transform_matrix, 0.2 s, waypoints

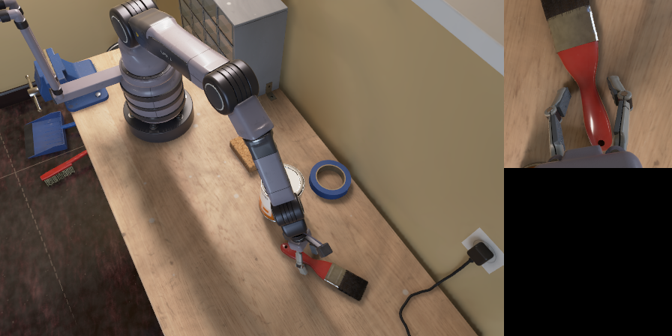R 601 141 16, 35 20 -91, 49 -87 0, 49. Camera 822 -174 963, -46 29 -84, 49 87 3
matrix: 0.796 0.491 0.355 0.601 0.450 -0.871 0.198 0.141 0.406 0.002 -0.914 0.016; gripper: 0.049

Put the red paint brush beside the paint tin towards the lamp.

matrix: 0.790 0.494 0.364 0.600 0.446 -0.870 0.211 0.140 0.421 -0.005 -0.907 0.015; gripper: 0.051
